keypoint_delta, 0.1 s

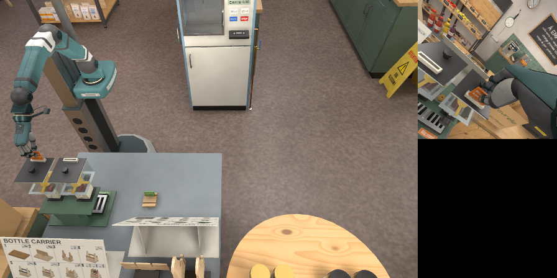R -787 893 707, -2 99 -15, -5 -15 -99, 1, tips 16 39 124, 24 54 125, 7 54 125. Base. Camera 2067, -4 76 64, 100 5 0

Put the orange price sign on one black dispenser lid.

R498501482502500523502505531t501509497i499496499m500495498 B500500500
